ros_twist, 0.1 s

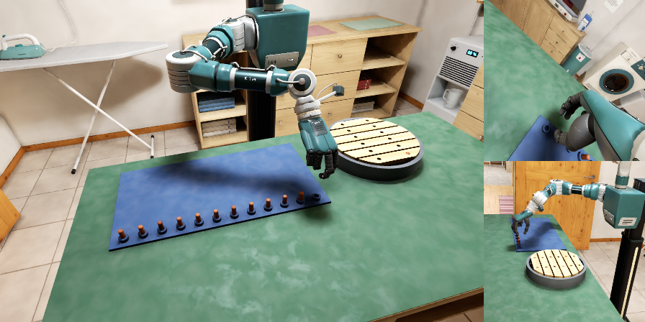R 616 -57 113, 1 0 -100, 100 10 1, 27, tips 15 26 124, 24 68 125, 6 68 125, -10 40 66, -21 39 59. Base. Camera 1127 -379 586, -78 17 -61, 24 97 -4

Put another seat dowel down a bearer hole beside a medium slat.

twist: {linear: {x: 0.016, y: -0.120, z: -0.107}, angular: {x: 0.03, y: 0.07, z: -0.16}}
gripper: {position: 0.027}
thumb: {thumb_x: 0.000, thumb_y: 0.000, thumb_z: 0.000}
index: {index_x: 0.000, index_y: 0.000, index_z: 0.000}
middle: {middle_x: 0.000, middle_y: 0.000, middle_z: 0.000}
ring: {ring_x: 0.000, ring_y: 0.000, ring_z: 0.000}
little: {little_x: 0.000, little_y: 0.000, little_z: 0.000}
cmd_vel: {linear: {x: 0.000, y: 0.000}, angular: {z: 0.00}}
